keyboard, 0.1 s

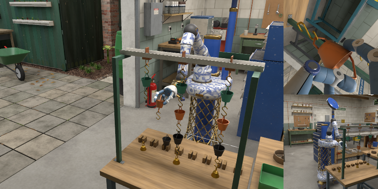R 119 572 1315, -58 40 -71, -26 -92 -30, 49, tips 0 29 102, 31 14 149, -32 13 149. Base. Camera 910, 0 37 93, 100 0 0

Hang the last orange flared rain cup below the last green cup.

> a16 r15 s7 k2 e4 x15
